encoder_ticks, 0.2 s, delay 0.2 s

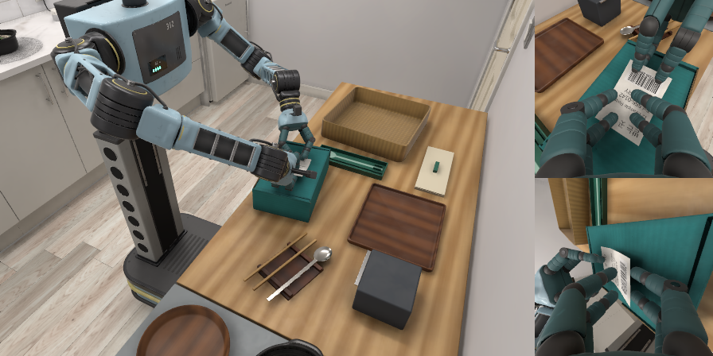R joints 96 32 -126 74 -16 49 -96, 530 -63 106, -8 74 -67, 7 -66 -75, 16, tips 18 -16 131, 19 16 131, -19 16 131, -19 -16 131. L joints 34 30 -46 106 -132 61 -94, 526 15 103, 43 -57 -70, -80 -59 -1, 17, tips 19 17 131, 19 -16 131, -19 -16 131, -19 16 130. Torso joints 750. Base. Camera 810 -779 730, -33 69 -65, 90 43 0
3141,2410,612,2888,1870,2607,956,16,18,-16,131,19,16,131,-19,16,131,-19,-16,131,2433,2390,1521,3250,548,2736,977,17,19,17,131,19,-16,131,-19,-16,131,-19,16,130,750,0,0,2048

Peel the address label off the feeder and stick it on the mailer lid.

3138,2417,614,2877,1869,2621,949,17,18,-16,131,19,17,131,-19,17,131,-19,-16,131,2429,2388,1520,3237,554,2731,972,17,19,17,131,19,-16,131,-19,-23,134,-19,17,131,749,0,0,2048
